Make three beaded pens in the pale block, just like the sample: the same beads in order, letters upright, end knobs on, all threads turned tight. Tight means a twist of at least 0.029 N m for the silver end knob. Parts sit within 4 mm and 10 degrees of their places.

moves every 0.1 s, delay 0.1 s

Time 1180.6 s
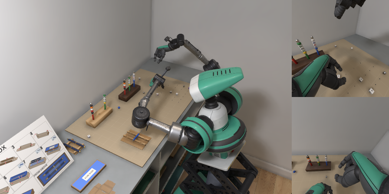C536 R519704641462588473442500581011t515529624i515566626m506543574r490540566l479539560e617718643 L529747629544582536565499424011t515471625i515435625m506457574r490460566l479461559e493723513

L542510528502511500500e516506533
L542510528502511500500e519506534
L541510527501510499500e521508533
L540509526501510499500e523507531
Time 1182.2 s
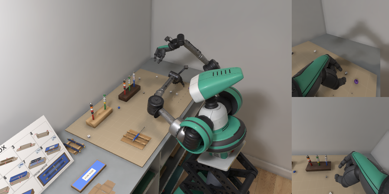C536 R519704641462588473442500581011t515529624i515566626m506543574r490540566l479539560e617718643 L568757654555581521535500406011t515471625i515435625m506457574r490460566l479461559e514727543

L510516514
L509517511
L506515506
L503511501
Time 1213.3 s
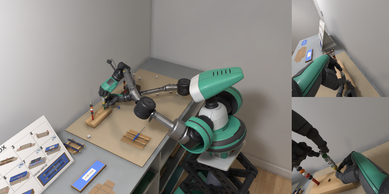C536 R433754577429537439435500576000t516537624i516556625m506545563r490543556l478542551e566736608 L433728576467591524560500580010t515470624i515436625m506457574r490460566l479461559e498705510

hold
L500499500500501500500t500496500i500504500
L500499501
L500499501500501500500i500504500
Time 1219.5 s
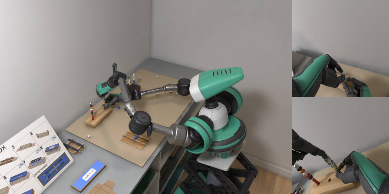C536 R433754577429537439435500576000t515537625i516556625m506545563r490543556l478542551e566736608 L432728576493591540598500519000t515465624i516442625m506456571r490460563l479461556e492709486

L500500500500500500500m500500497r500500497
Rt502518493 Lm500500497r500499497l500500498
L500500500500503500500
L499500500500520500500t501492497m500500497r500499497l500500498e499503489
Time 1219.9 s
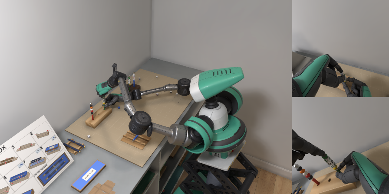C536 R433754577429537439435500576000t515537625i516556625m506545563r490543556l478542551e566736608 L432728576493591540598500518000t515465624i516443626m506456568r490460560l479460554e492709485

L498500500500537500500
L496499499501544500500
L496499500501543500500m500500497r500499499l500499499
L497499501502527501500
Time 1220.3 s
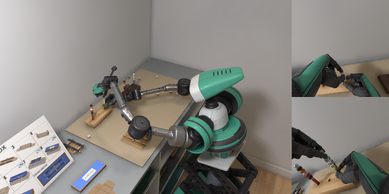C536 R433754577429537439435500576000t516537625i516556625m506545563r490543556l478542551e566736608 L432728576514592538594499466001t515465624i516443626m506456565r490459557l479460552e491713481

L500499501502510500500
Lm500499499r499498499l500499499
L500499499500500500500
hold
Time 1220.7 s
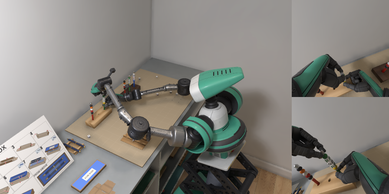C536 R433754577429537439435500576000t516537625i516556625m506545563r490543556l478542551e566736608 L432728576520591536587500450001t515464624i516442626m506455563r490458556l478459551e490716483

L500499500500499500500t501494499i501506498
L501499500500496500500t500498499i500502499
L502499500500491500500t500501500i500499500r500501500
L503499499499477500500t500501500i500499500
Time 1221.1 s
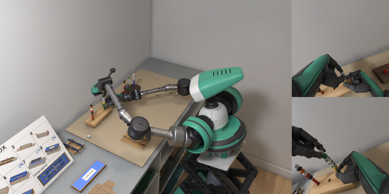C536 R433754577429537439435500576000t516537625i516556625m506545563r490543556l478542551e566736608 L432728576519591536588500453002t515465624i516442626m506455563r490457556l478458550e490716483

L504500499499462500500t501502500i500498500e505484498
L504500500499452500500t501503500i500498500e507480509
L504500501499448500500t500504500i499494500m500501502r500500502l500501501e507479527
L504499502499446500500i499495500m500501505r500501504l500502503e508481544
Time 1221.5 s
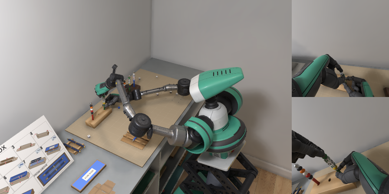C536 R433754577429537439435500576000t516537625i516556625m506545563r490543556l478542551e566736608 L433728576496591541599499511006t515468624i516440626m506455563r490458556l478458550e492711483

L503499502499447500500i499497499m500502507r500502507l501502506e512484554
L503500502499455501500m500501504l500500504
L503499501499465501500i500501500m500502504r500500504l501500502
L502500501499480500500m500501504r500499503l500500502
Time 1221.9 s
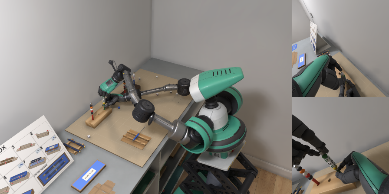C536 R433754577429537439435500576000t516537625i516556625m506545563r490543556l478542551e566736608 L433727576470591529568499573009t515470624i515435625m507457569r490460562l478460556e496704502

Lr500500502
Lr500500502
L500500499m500499502l500500502
Lr500500501
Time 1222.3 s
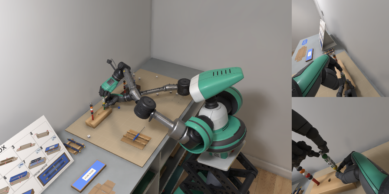C536 R433754577429537439435500576000t516537625i516556625m506545563r490543556l478542551e566736608 L433728576467591525559500581009t515470624i515436626m507458572r490460565l478460557e499704510

Ll501500501
Lt500496500i500506500l501501501
hold
L500499500499501500500t500496500i501506500
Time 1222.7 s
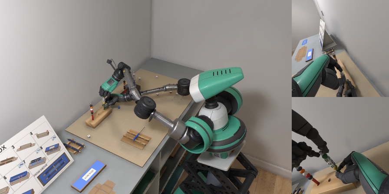C536 R433754577429537439435500576000t516537625i516556625m506545563r490543556l478542551e566736608 L433728576467591525559500581008t515470624i515437626m507457574r490460566l479461559e499704510

Lt500496500i501507500
L500500500500506500500t500496500i501506500
L500500499500515500500t501498499i501505498
L499500497500526499500t501493497i501508496m500500498r500500498l500499498
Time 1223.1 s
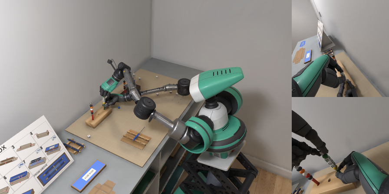C536 R433754577429537439435500576000t516537625i516556625m506545563r490543556l478542551e566736608 L433728577469591526565500576002t515467625i516443627m507457574r490460566l479461559e498704509

L498500498501535499500t501491497i501508496m500500497r500500497l501500497e490503455
L498499498501537500500t500490497i501508497m500500497
L499499498501536500500m500500497r500500497l501499497
L499499499501526500500t501491498m500500497r500500497l501500498
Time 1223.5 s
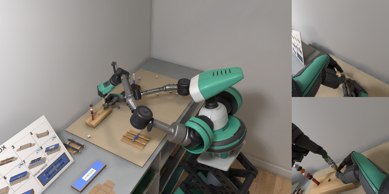C536 R433754577429537439435500576000t516537625i516556625m506545563r490543556l478542551e566736608 L433728576486592537593500536001t515466624i516444625m507457571r490460563l479461557e494706492

L499499500501512500500i501509497m500500497l500500498
Lm500500497r500500497l500500498
hold
L500499500500500500500m500500497r500499497l500499498
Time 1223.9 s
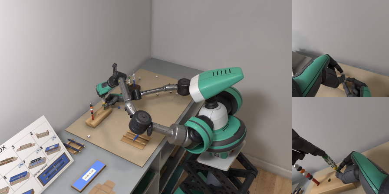C536 R433754577429537439435500576000t516537625i516556625m506545563r490543556l478542551e566736608 L432728576492591540598500519000t515465624i516443625m507457567r490460560l479460554e493709486

L500499499
Lm500500497r500499498l500499498
hold
L501499500
Lm500499499r500499499l500499499
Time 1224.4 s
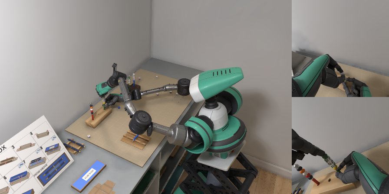C536 R433754577429537439435500576000t516537625i516556625m506545563r490543556l478542551e566736608 L432728576492591540598500519000t515465624i516443626m507456564r490459557l478459551e493709486

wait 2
L499499499500520500500r499499499
L498498500500539500500e497512481
L496499499501545500500
L496498500501543500500
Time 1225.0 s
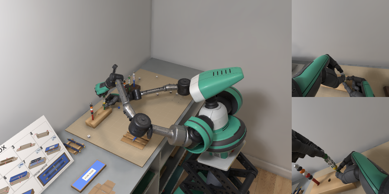C536 R433754577429537439435500576000t516537625i516556625m506545563r490543556l478542551e566736608 L433728576504592540600500491001t515465624i516443626m507455563r490458556l478458551e492711482

L498499501501528500500
hold
hold
hold
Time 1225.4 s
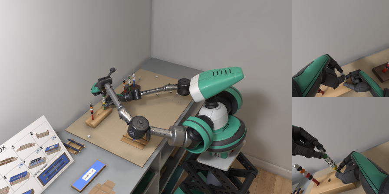C536 R433754577429537439435500576000t516537625i516556625m506545563r490543556l478542551e566736608 L432728577520591535587500451001t515465624i516443626m507455563r490457556l478458551e490715483

L500499499500496500500t501494498i501507498
L500500499500491500500t500498499i500502499
L502500499500477500500t500501500i500499500
L504500499499462500500t500501500i500499500e505485498
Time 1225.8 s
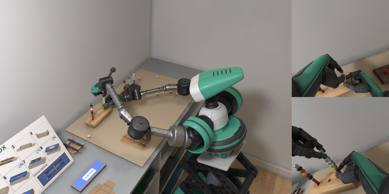C536 R433754577429537439435500576000t516537625i516556625m506545563r490543556l478542551e566736608 L432728576518591537590500457002t514465624i516443626m507455563r490457556l478458551e491715482

L505501500499452500500t501502500i500498500e507479510
L504502501499448500500t501503500i500498500e507479527
L503501502499446500500t500505500i499494499m500500502r500501501l500501501e509481542
L503501502499447501500t500503500m500502504r501503503l501503503
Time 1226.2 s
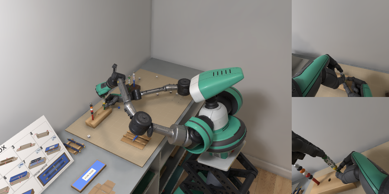C536 R433754577429537439435500576000t516537625i516556625m506545563r490543556l478542551e566737608 L433728576492591540598499521005t515468624i516440626m507455563r490457556l478458551e493708486

L503500502498455501500i499497500m499501507r500502506l500501504
L503501502498465500500m499500504l501501503
L502501501499480500500m500500503r500500503l501500506
Lm500500502r500500502
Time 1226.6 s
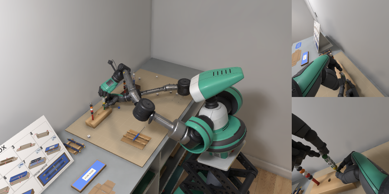C536 R433754577429537439435500576000t516537625i516556625m506545563r490543556l478542551e566736608 L433728576469591526563500577010t515471624i515435626m506457569r490460561l478460554e498704508

Lr500500502
Lm500500502r500500502
Lm500500502r500500502
Lm500500502r500500502
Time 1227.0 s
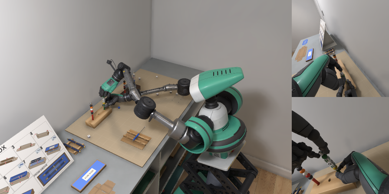C536 R433754577429537439435500576000t516537625i516556625m506545563r490543556l478542551e566736608 L433728576467591524559500581009t515471624i515436626m506457571r490460563l479461559e499705510

Lm500500502r500500502
L500500500m500500502
Lm500499502
hold
hold
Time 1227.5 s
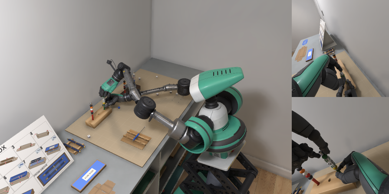C536 R433754577429537439435500576000t516537625i516556625m506545563r490543556l478542551e566736608 L433729576467591524559500581009t515471624i515436626m507457574r490460566l479460559e499705510

L501498500t501496500i501506500
L501496500
Li501506500
L500498500500503500500t500497501i501506500
L500499500500511500500t500497501i501506500
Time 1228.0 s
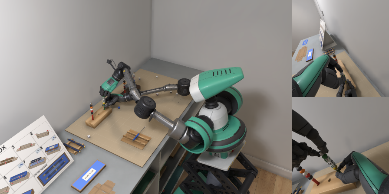C536 R433754577429537439435500576000t516537625i516556625m506545563r490543556l478542551e566736608 L433728576467591524559500581004t515467624i516441626m507456574r490460566l479460559e499705511

L499500499500520500500t500499500i500503499e493497472
L499500498501530500500t500495498i500506498m500500499r500500499
L498500497501537499500t501491496i501509496m500500497r500500497l500500497
L498499498500537499500i501508497
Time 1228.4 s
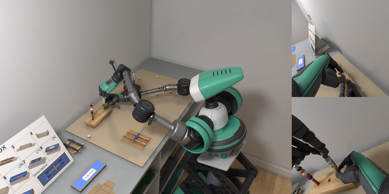C536 R433754577429537439435500576000t516537624i516556625m506545563r490543556l478542551e566736608 L433728577475591532579500561002t515467625i516444626m507456574r490460566l479460559e496704499

L498499499500532500500t501490497i502510497m500500497r500500497e495509469
L499499500501519501500m500500497r500500497l501499498
L500498500501507500500t500491498m500500497l501499498
L501499500t500492498i501509497m500500497r500500497l500499498
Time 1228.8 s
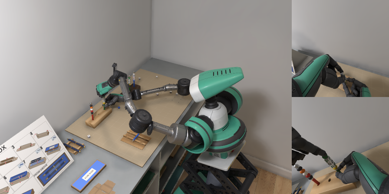C536 R433754577429537439435500576000t516537624i516556625m506545563r490543556l478542551e566736608 L432728576491592539598500521001t516466624i516444626m507456570r490460562l479460556e493708486

Lt500495499i500506498m500500497r500499497l500500498
L500499499500503500500m500500497r500499499
L499499500500519500500m500500499r500498500
L497500500501536500500i501505498l500500501
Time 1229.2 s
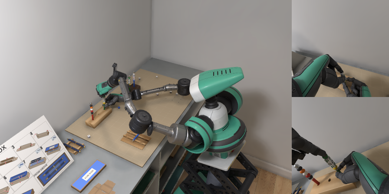C536 R433754577429537439435500576000t516537625i516556625m506545563r490543556l478542551e566736608 L433728577493592540598500517002t515467624i516444626m507456567r490459559l479460553e493708486

L496499499501544500500
L496499500501543500500e496512501
L498499501501527500500t501493498i501507498
L500498501501510500500t501492498i501508498r500500499l500500499
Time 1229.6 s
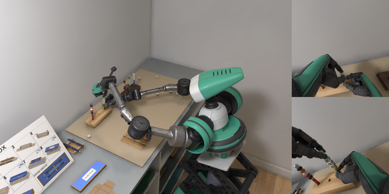C536 R433754577429537439435500576000t516537624i516556625m506545563r490543556l478542551e566736608 L432728576517592536592499460002t515466624i516444626m507456567r490458560l479460554e491714482

L501499500501502500500t501493498m500500499
Lt500495499i501506498
Lt500496499i501505499m499500500
L500499500500496500500t500499500i500501500m500500501
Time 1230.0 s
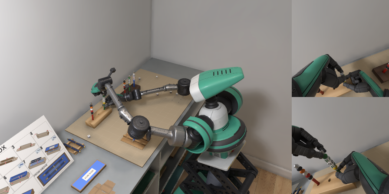C536 R433754577429537439435500576000t516537625i516556625m506545563r490543556l478542551e566736608 L432728577520591536588500452001t515466624i516444626m507456566r490458559l478460553e491715483

L501499500500490500500t500500499i500499500
L502499499499476500500t500501500i500499500
L504500499499462500500t500502500i500498500
L505500500499452500500t500503500i499498499e507480511
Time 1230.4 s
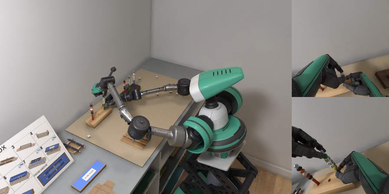C536 R433754577429537439435500576000t516537625i516556625m506545563r490543556l478542551e566736608 L432728577513591538595499469003t515467624i516442626m507456567r490458559l478460553e491714482

L505500501499448500500t500505500i499493499m500500501r500500502l500500501e508477528
L504500501499446501500t500503500i499492499m500500502r500502503l500501504e509480544
L503500502499447501500t500501500i499494499r500502504e512486555
L502499502499455501500i500499500m500500502r500502503l501501504
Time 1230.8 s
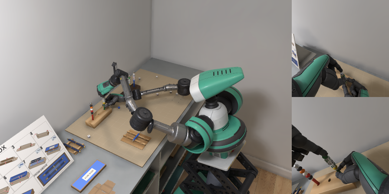C536 R433754577429537439435500576000t516537624i516556625m506545563r490543556l478542551e566736608 L433728577483591538591499542010t515471624i515437625m507456568r490459560l478460554e494705492

L502499502498466500500m500500502r500500502
L502500501498480500500r500500502
L502500500499493500500m499500502r500500502l500500501
Lm499500502l500500501
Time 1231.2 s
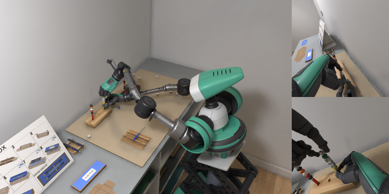C536 R433754577429537439435500576000t516537624i516556625m506545563r490543556l478542551e566736608 L433728577467591524558500581011t515471624i515435625m507456570r490460564l479461558e499704511

Lm500500502r500500502
Lt500497500i500503500m500500503
Lt500495500i500505500
L501500500500501500500i500505500
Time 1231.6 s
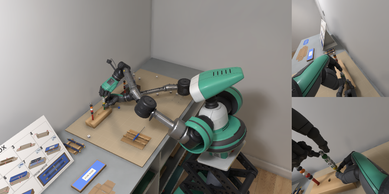C536 R433754577429537439435500576000t516537624i516556625m506545563r490543556l478542551e566736608 L433728577467591523558500582010t515471624i515436626m506456573r490460566l479461559e499704511

Lt500495500i501506500
L501499499500501500500t500496500i501506500
L501499500500502500500t500496500i501506500
L501499500500503500500t500497499i500504499r500499499
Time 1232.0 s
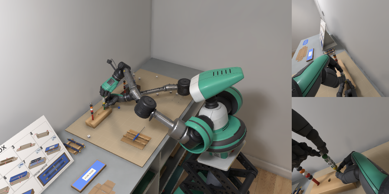C536 R433754577429537439435500576000t516537624i516556625m506545563r490543556l478542551e566736608 L433728577467591524559500581002t515466625i516441626m506456574r490460566l479461559e499704511

L500499499500510500500t501492497i501508496m500500497r500500498l500500498
L499500498501520500500t501491497i501509496r500500497l501500497
L498500498501530499500t501489497i502510497m500500497r500500497e491500459
L498499498500537499500m500500497r500500497l501499497
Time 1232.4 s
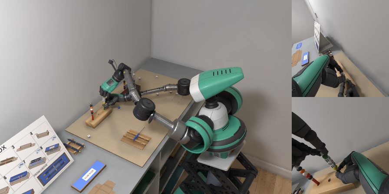C536 R433754577429537439435500576000t516537624i516556625m506545563r490543556l478542551e566736608 L433728577471591529571500570001t515465624i516443625m506456572r491460564l479461558e497704504

L498499499500537500500m500500497r500500497
L498499499501532500500m500500497l500500498
L499499499501519500500m500500497r499500497l500500498
hold
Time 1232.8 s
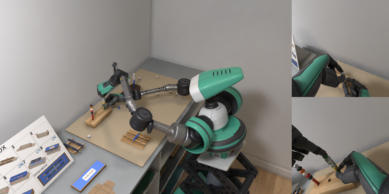C536 R433754577429537439435500576000t516537624i516556625m506545563r490543556l478542551e566736608 L433728577490592539597500526000t515464624i516443626m506456569r491460561l479460555e493707488

Lm500500497r500499497l500499498
hold
L500500500500503500500m500500497r500499498l500499498
L499500500500520500500e498506488
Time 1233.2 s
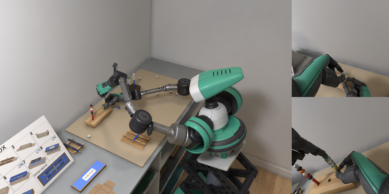C536 R433754577429537439435500576000t516537624i516556625m506545563r490543556l478542551e566736608 L433728577492591540598500520000t515464624i516443626m506456566r490460558l479459552e493708486

L498499500501537499500
L496499499501544499500t502491497m500499499r500499499l500499499
L496499500501543500500
L498499501501527501500
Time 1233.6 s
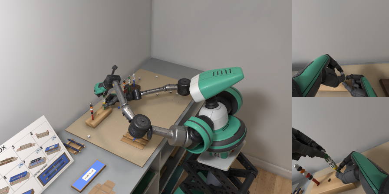C536 R433754577429537439435500576000t516537624i516556625m506545563r490543556l478542551e566736608 L433728577511592539597499475000t515464624i516443626m506456564r490459557l478459551e491713482

L500499501501510501500r499498499
Rt501519493i503484494 Le501497499
hold
hold
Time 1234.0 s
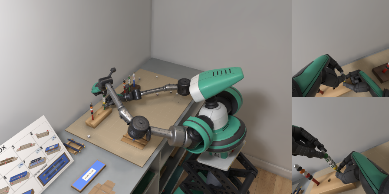C536 R433754577429537439435500576000t516537624i516556625m506545563r490543556l478542551e566736608 L433728577519592535588500452001t515464624i516443626m506455563r490457556l478458551e491715483

L500500500501496500500t502493498i501508497
L501499500500490500500t500498499i500503499
L502499499499476499500t500501500i500499500
L504500499499462499500t500501500i500499500
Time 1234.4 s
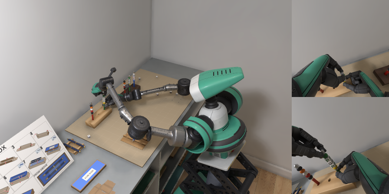C536 R433754577429537439435500576000t516537624i518556626m506545563r490543556l478542551e566736608 L432728577518591537590500456001t515464624i516443626m506455563r490457555l478458550e491714482

L505500500499452500500t501502500i500498500e507481511
L504500501499447501500t501503500i500498500e508478529
L503499501499446501500t500506500i499493499m500500502r500501501l500501501e510479544
L503499501499447501500t500504500m500499504r500501502l501503503
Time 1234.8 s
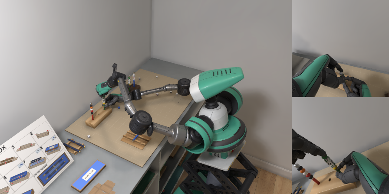C536 R433754577430537439435500576000t516537624i518556626m506545563r490543556l478542551e566736608 L433728577491591540597499524005t515467624i516440626m506455563r490457555l478458550e493707487

L503499502499455501500i499496499m500501505r500502506l500501504
L503500502498466500500i499500500m500502507r500501504l501502504
L502499501499480500500r500501507l501501505
L501500500m500501505l501501504
